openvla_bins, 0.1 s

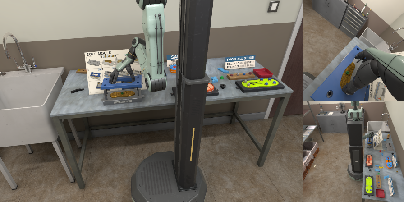R -172 -131 1419, 10 83 54, -98 17 -7, 115, tips 22 4 151, 30 139 143, 5 156 143, -16 141 141. Base. Camera 825, -4 -82 -57

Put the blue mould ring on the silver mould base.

126 129 128 127 124 124 255 128 128 128 128 128 128 128 128 128 128 128 128 128 128 128
